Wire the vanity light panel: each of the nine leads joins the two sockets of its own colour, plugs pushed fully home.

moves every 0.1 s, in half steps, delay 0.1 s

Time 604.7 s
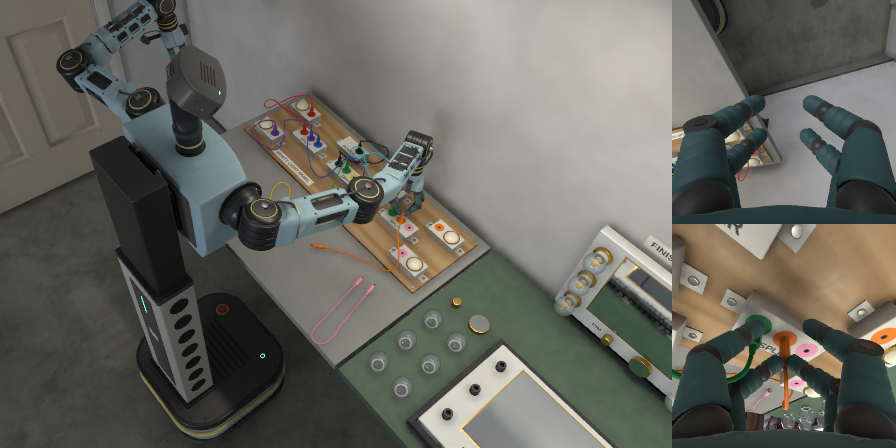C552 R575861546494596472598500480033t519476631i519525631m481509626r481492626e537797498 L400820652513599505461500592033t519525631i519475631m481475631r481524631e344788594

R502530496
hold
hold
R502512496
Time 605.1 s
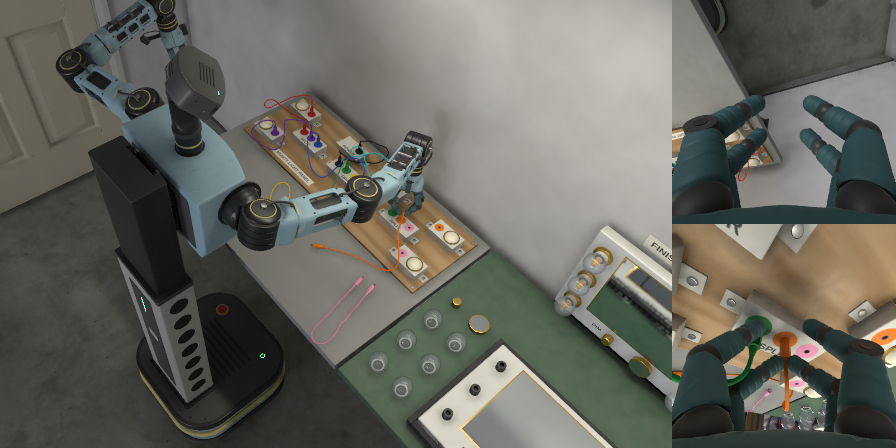C552 R575861546495596472598500480033t519476631i519525631m481510626r481493625e537797499 L399820652513599505461500592033t519525631i519475631m481475631r481524631e344788594

R502498496
R502488496
R502482494
R500482494
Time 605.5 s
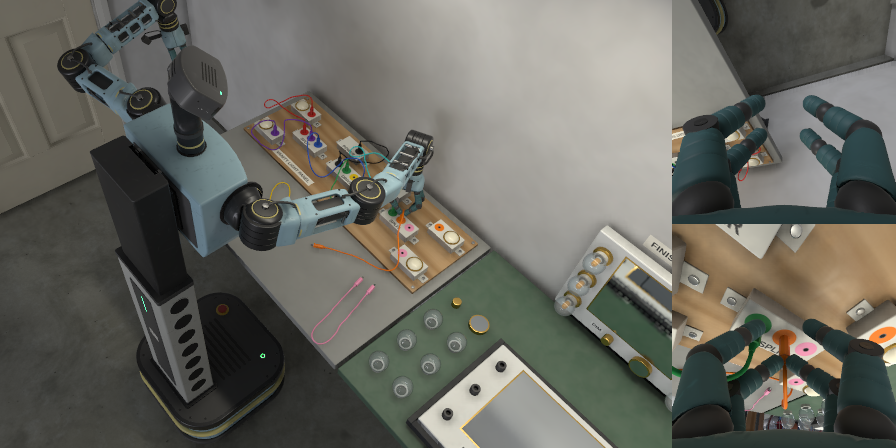C552 R576860546494596473598500480033t519476631i519525631m481509627r481492627e538796496 L400820652513599505461500592033t519525631i519475631m481475631r481524631e344788594

hold
Rr500516492
hold
Rm500484492
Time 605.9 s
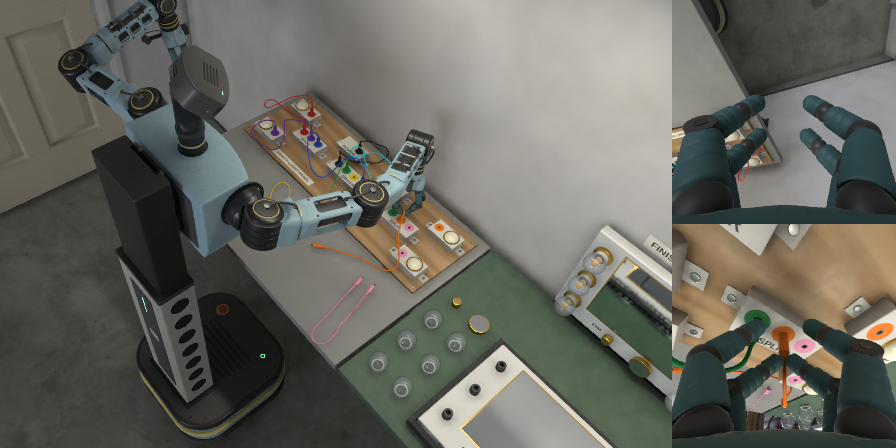C552 R576859545494596474598500480033t519476631i519525631m481509628r481492628e539796495 L400820652513599505461500592033t519525631i519475631m481475631r481524631e344788594

hold
hold
R498492498
R498490498
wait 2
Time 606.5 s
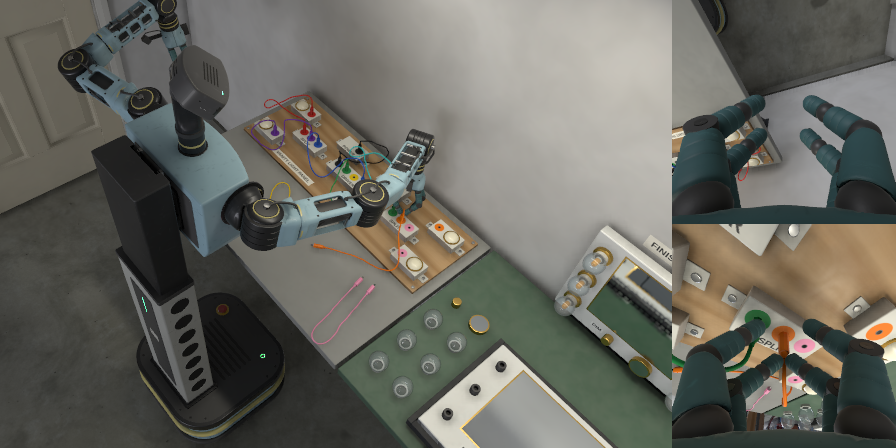C552 R576858546494596474598500480033t519476631i519525631m481509628r481492628e539796495 L400820652513599505461500592033t519525631i519475631m481475631r481524631e344788594

R498492496
hold
hold
R498494496t500497500i500502500m500522503r500478503
R500496494500500500500m500526503r500474503
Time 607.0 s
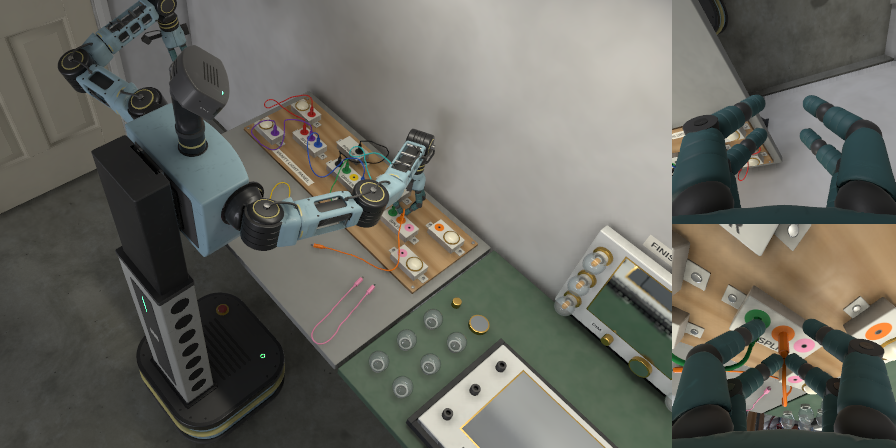C552 R576858545494596474598500480034t519475631i519525631m481509628r481491628e539796495 L400820652513599505461500592033t519525631i519475631m481475631r481524631e344788594

Rm500529502r500471502
Rm500510501r500489501
R500492496m500499500r500501500
R500476496m500494500r500506500
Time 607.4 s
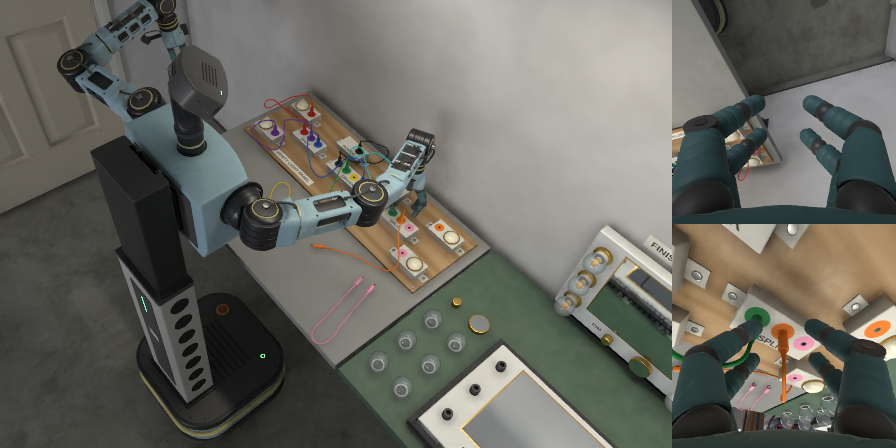C552 R576858545494596474598500480037t519473631i519526631m481533631r481467631e539795495 L400820652513599505461500592033t519525631i519475631m481475631r481524631e344788594

R498446496502498500500
R496420494504496500500
R492400494512488500500
R490396492518478498500e525458446
